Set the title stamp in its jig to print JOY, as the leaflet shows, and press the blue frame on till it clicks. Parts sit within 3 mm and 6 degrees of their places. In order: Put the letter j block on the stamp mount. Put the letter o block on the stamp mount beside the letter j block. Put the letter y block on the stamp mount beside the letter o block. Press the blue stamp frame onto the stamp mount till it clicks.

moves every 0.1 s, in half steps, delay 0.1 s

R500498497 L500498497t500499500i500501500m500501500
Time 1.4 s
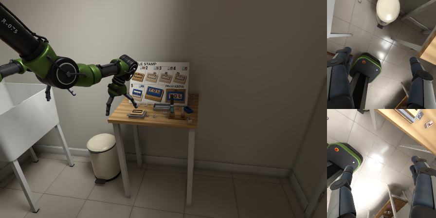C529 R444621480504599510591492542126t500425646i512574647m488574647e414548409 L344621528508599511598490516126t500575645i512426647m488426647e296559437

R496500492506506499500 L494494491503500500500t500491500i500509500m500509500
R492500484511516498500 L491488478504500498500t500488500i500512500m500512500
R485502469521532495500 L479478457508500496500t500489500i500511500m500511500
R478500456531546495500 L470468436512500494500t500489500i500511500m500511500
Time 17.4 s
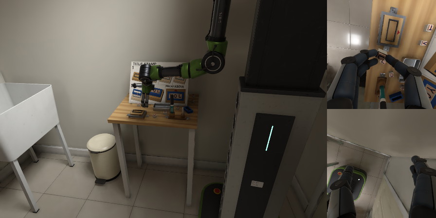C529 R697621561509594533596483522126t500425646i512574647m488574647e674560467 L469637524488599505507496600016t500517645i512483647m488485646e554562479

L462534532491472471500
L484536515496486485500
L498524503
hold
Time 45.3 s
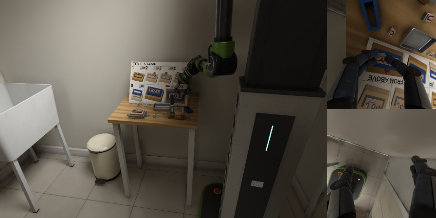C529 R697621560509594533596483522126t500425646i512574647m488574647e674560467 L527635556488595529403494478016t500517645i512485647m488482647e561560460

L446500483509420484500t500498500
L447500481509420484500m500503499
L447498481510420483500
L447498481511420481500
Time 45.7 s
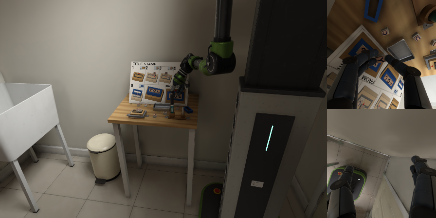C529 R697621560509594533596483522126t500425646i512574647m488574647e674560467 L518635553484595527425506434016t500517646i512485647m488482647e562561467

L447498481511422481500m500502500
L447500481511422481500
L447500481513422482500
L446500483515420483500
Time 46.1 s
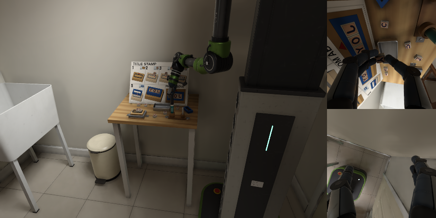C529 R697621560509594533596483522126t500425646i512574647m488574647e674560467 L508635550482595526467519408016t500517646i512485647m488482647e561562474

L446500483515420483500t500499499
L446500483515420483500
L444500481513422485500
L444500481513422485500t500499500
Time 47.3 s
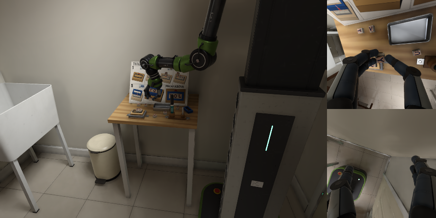C529 R697621560509594533596483522126t500425646i512574647m488574647e674560467 L477635541473594521590532471016t500517646i512485647m488482647e547561486

L444490481521422488500
L444490481519422487500
L445492480519422484500
L445496480516422482500
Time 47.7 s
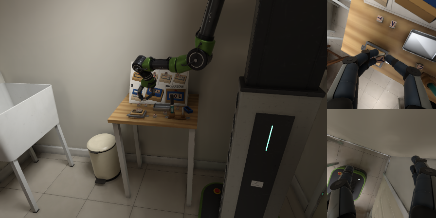C529 R697621560509594533596483522126t500425646i512574647m488574647e674560467 L467633539471594518594525521016t500517646i512485647m488482647e543560486

L447500481511426481500
L462500487507448488500
hold
hold
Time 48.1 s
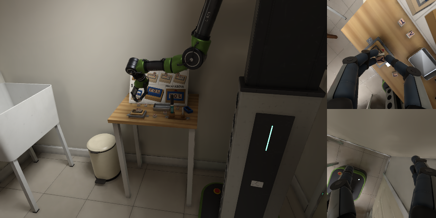C529 R697621560510594533596483522126t500425646i512574647m488574647e674560467 L459634536474596513580513558016t500517646i512485647m488482647e537559487

hold
hold
L483504493500474490500
L465510487499448477500
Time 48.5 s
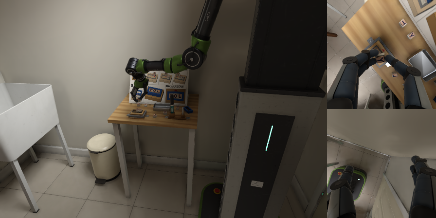C529 R697621561509594533596483522126t500425646i512574647m488574647e674560467 L458634536474596513579513560016t500517646i512485647m488482647e537559486

L453522486497434470500
L458534486494440471500
L472542492495460479500
L485538494497478488500
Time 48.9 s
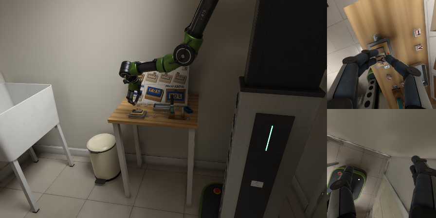C529 R697621560509594533596483522126t500425646i512574647m488574647e674560467 L451639534488599503554504584016t500517646i512485647m488482647e527555489

L496526495
hold
hold
hold
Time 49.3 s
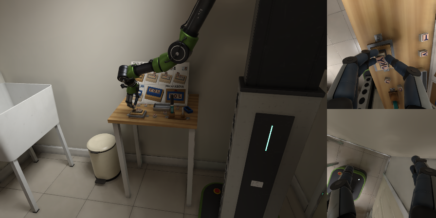C529 R697621561509594533596483522126t500425646i512574647m488574647e674560467 L450643533492600501549503587016t500517646i512485647m488482647e521553491

hold
hold
hold
hold
L503502500
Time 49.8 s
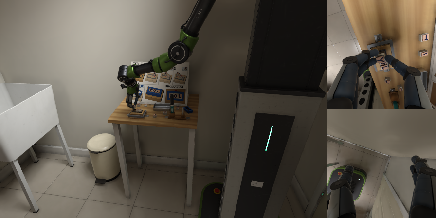C529 R697621561510594533596483522126t500425646i512574647m488574647e674560467 L450643533492600501549503587016t500517646i512485647m488482647e521553491

L503508500499500502500
L503514500
L503516500
L504514498
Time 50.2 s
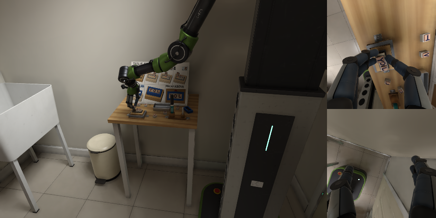C529 R697621560510594533596483522126t500425646i512574647m488574647e674560467 L450645534491600501549504587016t500517646i512485647m488482647e520552491

L504512498
L504510498
L502510497
L502508497
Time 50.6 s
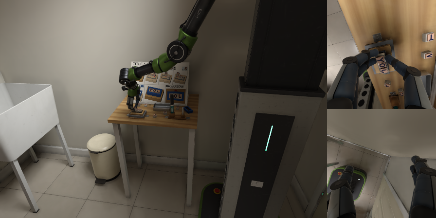C529 R697621561510594533596483522126t500425646i512574647m488574647e674560467 L451648534491600501549504587016t500517646i512485647m488482647e519552492

L501508498
L501506498
hold
hold
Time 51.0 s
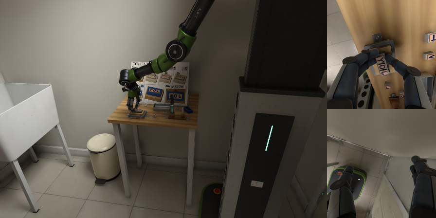C529 R697621560510594533596483522126t500425646i512574647m488574647e674560467 L451649534491600500549504587016t500517646i512485647m488482647e518551492

hold
hold
Lt500499500m500501500
Lt500499500m500501500
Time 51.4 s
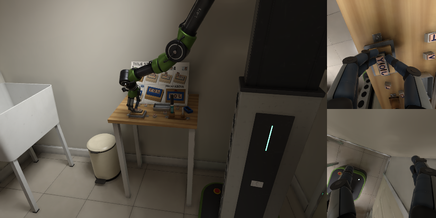C529 R697621560510594533596483522126t500425646i512574647m488574647e674560467 L451650534491600501549504587016t500517646i512485647m488482647e518551492

Lt500502500i500498500m500498500
Lt500503500i500497500m500497500
Lt500505500i500495500m500496500
Lt500506500i500493500m500495500
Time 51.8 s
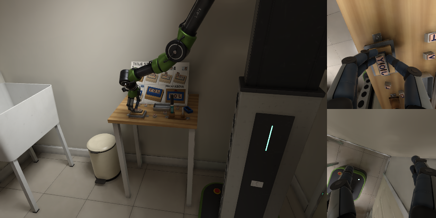C529 R697621560510594533596483522126t500425646i512574647m488574647e674560467 L451650534491600501549504587020t500519646i512483647m488480647e518551492

Lm500497500
Lm500499499
hold
hold
L501490498
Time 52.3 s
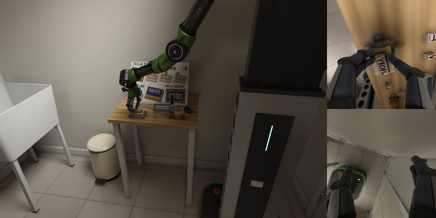C529 R697621560510594533596483522126t500425646i512574647m488574647e674560467 L451650534491600501549504587030t500524646i512477647m488477646e518551492

L501474498
L508456499503500502500t500508500i500492500m500492500
L519442501504504505500t500511500i500489500m500489500
L545440506509510512500
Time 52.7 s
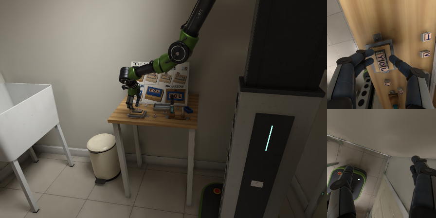C529 R697621561510594533596483522126t500425646i512574647m488574647e674560467 L451645534490600502549503587038t500528646i512473647m488473646e521553491

L581450512513518517500
L614466517516526519500
L637478523516530519500
L647488526513534517500
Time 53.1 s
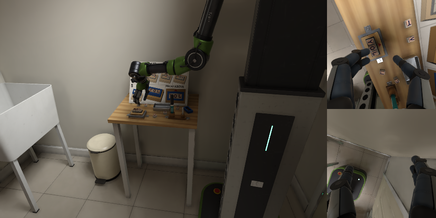C529 R697621560510594533596483522126t500425646i512574647m488574647e674560467 L466636536481598511558502581052t500535646i512466647m488466646e540560485

L650494526509534512500
L651498524505534504500
L649502523500534497500
L648504522493534492500
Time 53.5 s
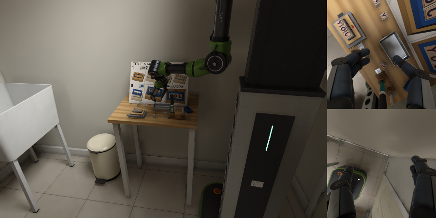C529 R697621560509594533596483522126t500425646i512574647m488574647e674560467 L493635541478596519574503567052t500535646i512466647m488466646e562562476

L649506517489534487500
L646510510483532483500
L645518502477528481500
L628530497473524480500
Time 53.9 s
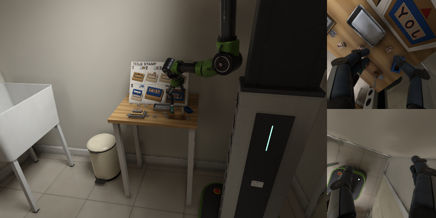C529 R697621560509594533596483522126t500425646i512574647m488574647e674560467 L519637544488598515586503551052t500535646i512466647m488466646e570561468

L604544494474518481500
L568550495481512486500
L534550498490506490500
L512538497
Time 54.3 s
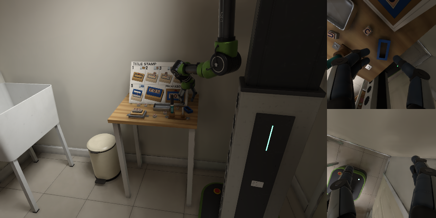C529 R697621560509594533596483522126t500425646i512574647m488574647e674560467 L537644543498600501591501541052t500535646i512466647m488466646e567561466

hold
L500506497
hold
hold
hold
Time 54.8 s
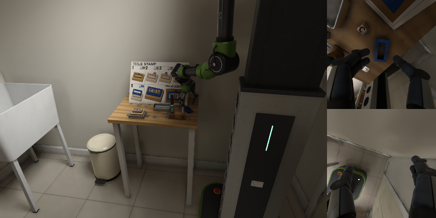C529 R697621560509594533596483522126t500425646i512574647m488574647e674560467 L538648543500600500591500541052t500535646i512466647m488466646e566561468

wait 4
L498500499
hold
hold
hold
L498510499500502500500
L498520499500504500500
L498528499
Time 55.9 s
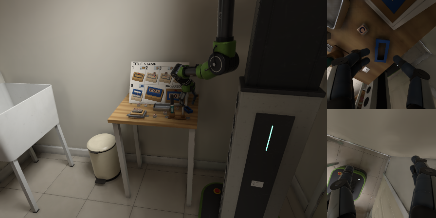C529 R697621560509594533596483522126t500425646i512574647m488574647e674560467 L537649543500600500591500541052t500535646i512466647m488466646e565561468

L498530499500504500500
L498530499
L500528497
L500520497
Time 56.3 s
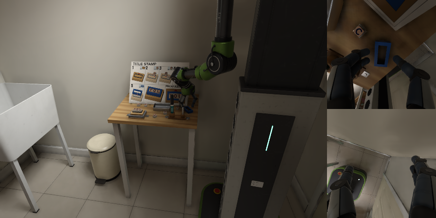C529 R697621560509594533596483522126t500425646i512574647m488574647e674560467 L537654543500600500592500538052t500535646i512466647m488466646e564562471

L501512498t500495500i500504500m500504500
Lt500487500i500512500m500512500
Li500512500
Lt500496499i500503500m500503500
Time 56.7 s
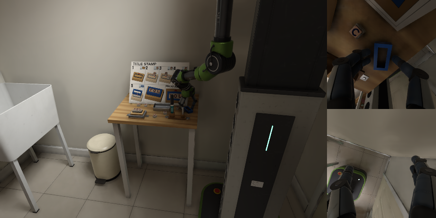C529 R697621560509594533596483522126t500425646i512574647m488574647e674560467 L537657543500600500592500538043t500530646i512470647m488470647e563562472

Lt500486495i500510497m500510497
Lt500475490i500519494m500518494
L500496497t500473488i500523492m500522492
L498482499t500474488m500523492
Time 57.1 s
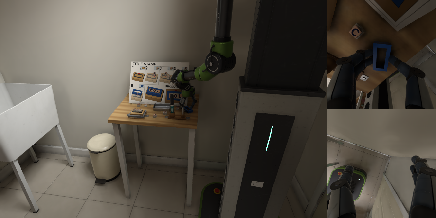C529 R697621560509594533596483522126t500425646i512574647m488574647e674560467 L537657543500600500592500538030t500523645i512475646m488475646e563562472

L494466498502498501500t500475489i500523492
L474448501509494504500
L447438501516486509500
L410440504525474513500
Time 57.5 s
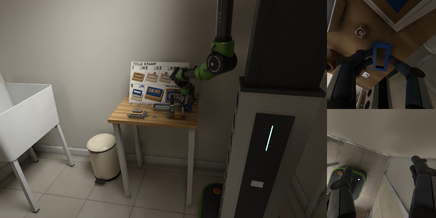C529 R697621560509594533596483522126t500425646i512574647m488574647e674560467 L536652543499600501592500540029t500522644i512475646m488475646e565561470

L380448504530464517500
L361458497527456517500
L351464490523452517500
L349470479516448512500
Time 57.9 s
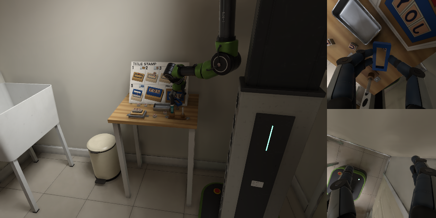C529 R697621560509594533596483522126t500425646i512574647m488574647e674560467 L517642544489598517582499557029t500522644i512475646m488475646e568561469

L348474470511446505500
L348476463504444498500
L350478462499442492500
L350484462491442481500
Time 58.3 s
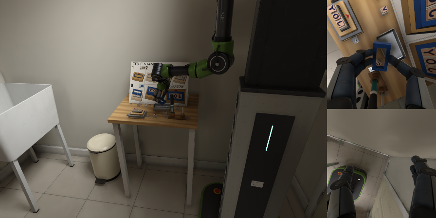C529 R697621560509594533596483522126t500425646i512574647m488574647e674560467 L489637540480596519560497580029t500522644i512475646m488475646e563562475

L354490462486446472500
L373504467482454467500
L399520473482462470500
L437532481488476479500
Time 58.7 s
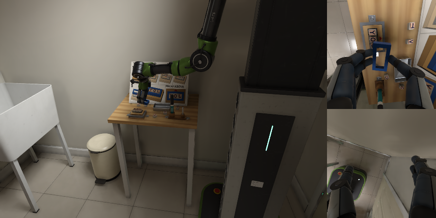C529 R697621560509594533596483522126t500425646i512574647m488574647e674560467 L464636534490599507529496596029t500522644i512475646m488475646e542560484

L468534489493488490500
L492522494t500476490i500524491
hold
hold
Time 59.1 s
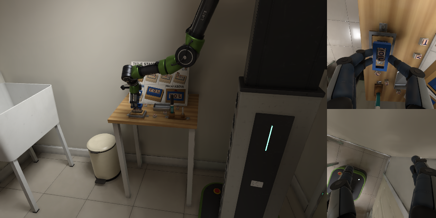C529 R697621561510594533596483522126t500425646i512574647m488574647e674560467 L455642532500600500518500598029t500522644i512475646m488475646e529556488

L501500498500500500500
hold
hold
L501498498
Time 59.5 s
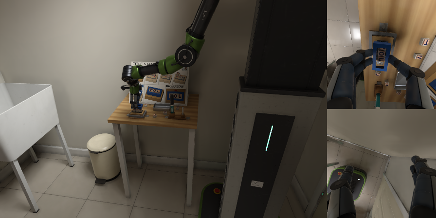C529 R697621560509594533596483522126t500425646i512574647m488574647e674560467 L455642532500600500518500598029t500522644i512475646m488475646e528556488

hold
hold
hold
hold
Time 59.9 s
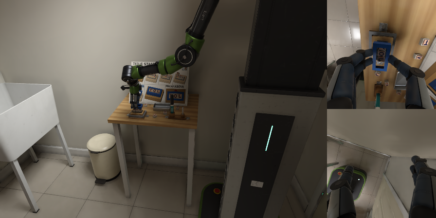C529 R697621560510594533596483522126t500425646i512574647m488574647e674560467 L455642532500600500518500598029t500522644i512475646m488475646e528556488

L502506501496500502500
L503512502491498506500
L503516502
L503518500
L501518498
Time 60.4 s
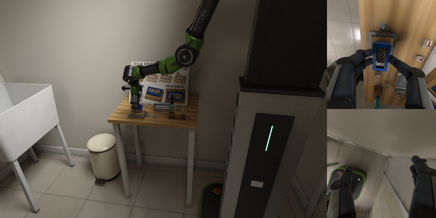C529 R697621560510594533596483522126t500425646i512574647m488574647e674560467 L455644532498600496518504598029t500522644i512475646m488475646e529556489

L501516498500500500500
L501514498
L501512498
L501510498
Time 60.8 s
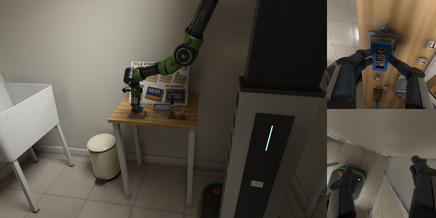C529 R697621560510594533596483522126t500425646i512574647m488574647e674560467 L456648533498600496518505598029t500522644i512475646m488475646e527555489

L501508498t500477491
L501506498
hold
hold
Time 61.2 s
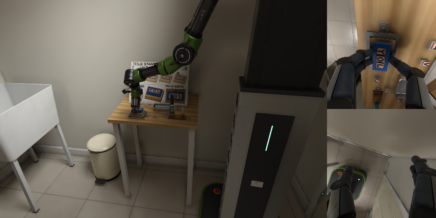C529 R697621560510594533596483522126t500425646i512574647m488574647e674560467 L456650533498600496517505598029t500522644i512476646m488475646e526555490

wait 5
L504498498
hold
hold
hold
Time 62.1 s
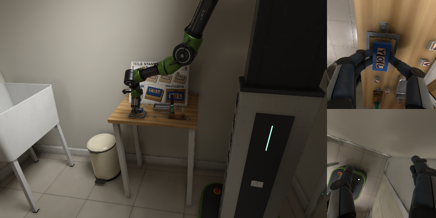C529 R697621560510594533596483522126t500425646i512574647m488574647e674560467 L456650533498600496518505598029t500522644i512476646m488475646e526555490

L501504498
L501508498
L501512498
L502516497
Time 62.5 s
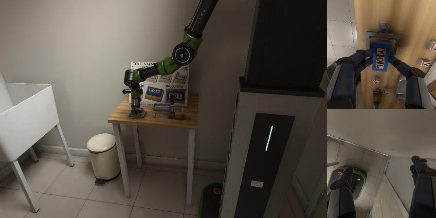C529 R697621560509594533596483522126t500425646i512574647m488574647e674560467 L456650533498600496518505598029t500522644i512476646m488475646e526555490

L504522498
L504528498
L504532498t500474489i500522493m500522493
L504534498
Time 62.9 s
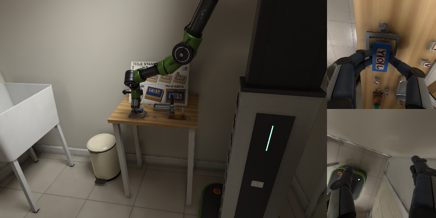C529 R698621560509594533596483522126t500425646i512574647m488574647e674559467 L456651533497600496517504598029t500521644i512475646m488475646e525554490

L504538498t500473488i500524492m500524493
L502540497t500473488i500525492m500525492
L494504501500500500500t500474488i500526491
hold
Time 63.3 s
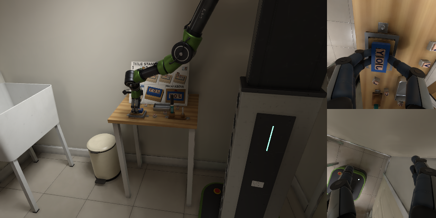C529 R698621560509594533596483522126t500425646i512574647m488574647e674559467 L456651533497600496517505598029t500520643i512474646m488474646e524554491

L494506501
hold
hold
hold
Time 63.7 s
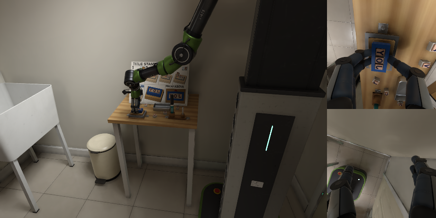C529 R697621560509594533596483522126t500425646i512574647m488574647e674560467 L455651533497600496517505598029t500520643i512474646m488474646e525555491

L498504499
L498502499
hold
L500498497
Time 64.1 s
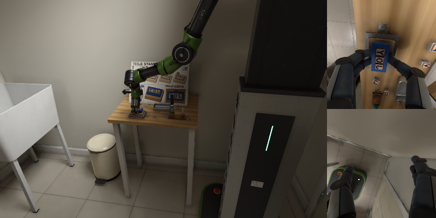C529 R697621560509594533596483522126t500425646i512574647m488574647e674560467 L455651533497600496517505598029t500520643i512474646m488474646e525555490

hold
L501496496
L501496496501500498500
L503492492
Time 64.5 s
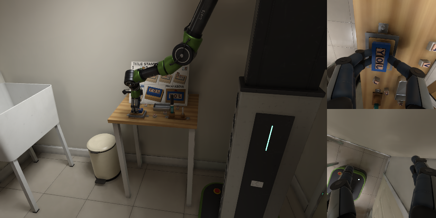C529 R697621561510594533596483522126t500425646i512574647m488574647e674560467 L455650533497600496518505598029t500520643i512474646m488474646e526555490

L502490494500500497500
L504490495
hold
hold
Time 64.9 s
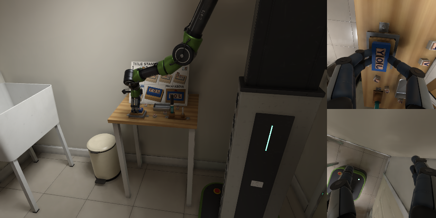C529 R697621561510594533596483522126t500425646i512574647m488574647e674560467 L456649532498600496518505598029t500520643i512474646m488474646e526555490

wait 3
L501500496
L501504496
L501506496
L502508497t500479492i500520494m500520494
